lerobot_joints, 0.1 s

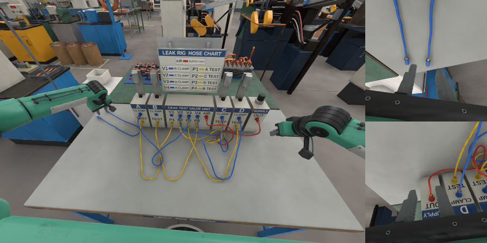R joints 48 77 -49 128 60 -74 49, 532 -378 1014, 50 0 -86, -1 100 0, 34. L joints 87 55 -101 78 61 -72 86, 712 530 935, 28 40 -87, -82 58 0, 35. Torso joints 668. Base. Camera 136 6 1461, 70 5 -71, 7 -100 0
{"right_j1.pos": 47.7, "right_j2.pos": 76.7, "right_j3.pos": -49.2, "right_j4.pos": 127.5, "right_j5.pos": 59.9, "right_j6.pos": -74.2, "right_j7.pos": 49.1, "right_grip.pos": 31, "left_j1.pos": 86.5, "left_j2.pos": 55.5, "left_j3.pos": -101.3, "left_j4.pos": 78.4, "left_j5.pos": 60.7, "left_j6.pos": -71.6, "left_j7.pos": 86.4, "left_grip.pos": 31, "t1.pos": 668.0, "forward.pos": 0.0, "left.pos": 0.0, "turn_left.pos": 0.0}

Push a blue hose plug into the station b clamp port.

{"right_j1.pos": 47.7, "right_j2.pos": 76.8, "right_j3.pos": -49.2, "right_j4.pos": 127.6, "right_j5.pos": 59.8, "right_j6.pos": -74.1, "right_j7.pos": 49.1, "right_grip.pos": 31, "left_j1.pos": 82.9, "left_j2.pos": 51.8, "left_j3.pos": -100.8, "left_j4.pos": 66.1, "left_j5.pos": 61.9, "left_j6.pos": -66.9, "left_j7.pos": 83.8, "left_grip.pos": 31, "t1.pos": 668.9, "forward.pos": 0.0, "left.pos": 0.0, "turn_left.pos": 0.0}
